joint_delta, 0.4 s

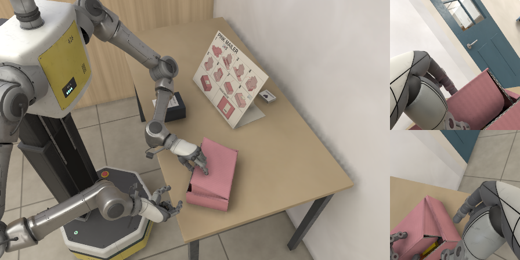R joints -2 50 -33 126 22 -42 125, 522 -214 946, 29 87 -40, 72 -47 -51, 30, tips 13 19 134, 16 83 136, 7 47 80, -11 44 71. L joints 39 22 -84 95 -37 -67 98, 589 -75 916, 57 -17 -80, -77 22 -60, 32, tips 13 -14 134, 16 -76 136, 7 -48 73, -11 -44 65. Torso joints 841. Base. Camera 707 -698 1884, -14 64 -75, 98 22 0

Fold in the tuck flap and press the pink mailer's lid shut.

R500499500498500501499501t500500500i500500500m500499499r500500500 L525504520582698439390500t500501500i501501499m500500500r500500500 T501 B500500500
